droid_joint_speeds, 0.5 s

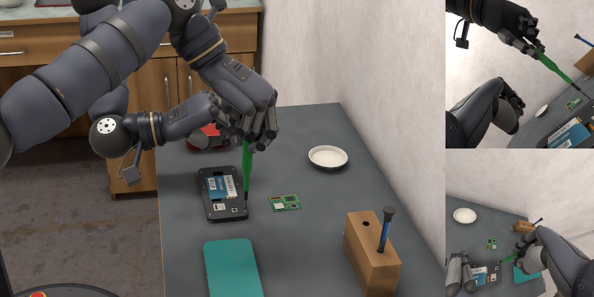R joints 21 25 -43 112 -1 -92 64, 495 -150 1024, 0 0 -100, 94 -34 0, 6, tips 15 34 124, 24 54 126, 6 57 125, -10 43 56, -22 42 51. L joints 21 -2 -86 60 -75 -90 107, 485 -37 961, 84 25 -49, -51 3 -86, 0, tips 21 -44 80, 18 -48 125, 6 -43 74, -10 -40 67, -22 -39 60. Torso joints 924. Base. Camera 509 -868 1489, -6 83 -56, 100 7 -1

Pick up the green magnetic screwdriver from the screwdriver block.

[0.00, 0.00, 0.00, -0.01, 0.00, 0.01, 0.00, 1.00, 0.000, 0.000, 0.000, 0.000, 0.000, 0.000, 0.000, 0.000, 0.000, 0.000, 0.000, 0.000, 0.000, 0.000, 0.000, 0.00, 0.00, 0.00, 0.00, 0.00, 0.00, 0.00, 1.00, 0.000, 0.000, 0.000, 0.000, 0.000, 0.000, 0.000, 0.000, 0.000, 0.000, 0.000, 0.000, 0.000, 0.000, 0.000, 0.000, 0.000, 0.000, 0.000]
